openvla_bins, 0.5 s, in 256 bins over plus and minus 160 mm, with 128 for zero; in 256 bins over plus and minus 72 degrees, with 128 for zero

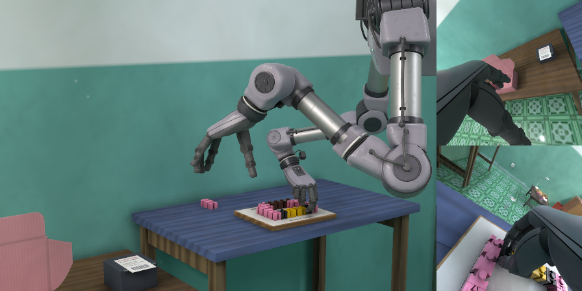R 287 199 2130, 7 98 18, 52 12 -85, 18, tips 15 29 124, 22 62 125, 5 62 125, -12 43 56, -28 40 51. L 22 52 1426, -1 99 16, 88 9 -47, 96, tips 15 12 123, 26 -105 124, 5 -106 125, -16 -106 122, -40 -102 103. Base. Camera 611, -1 -98 -18

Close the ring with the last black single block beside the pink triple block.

128 126 128 128 128 128 54 124 100 140 130 145 134 128 142 134 128 128 128 128 128 128 128 128 128 128 128 128 255 128 128 128 128 128 128 128 128 128 128 128 128 128 128 128 128 128 128
